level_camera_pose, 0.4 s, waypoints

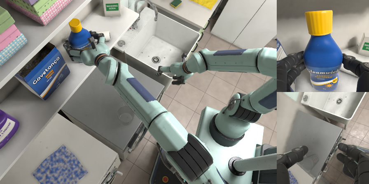R 201 950 508, -34 91 21, 91 38 -14, 78, tips 0 -51 176, 15 49 178, -15 50 178. L -209 714 546, -58 33 74, 79 -1 62, 85, tips 0 55 176, 15 -53 178, -15 -53 178. Camera 1269, 5 91 40, 100 -5 0
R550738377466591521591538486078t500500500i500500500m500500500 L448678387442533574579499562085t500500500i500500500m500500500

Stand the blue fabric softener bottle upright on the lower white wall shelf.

R550737377466591522592538486079i500501499 L448678386442533574579499562087t500501500i500499500m500499500
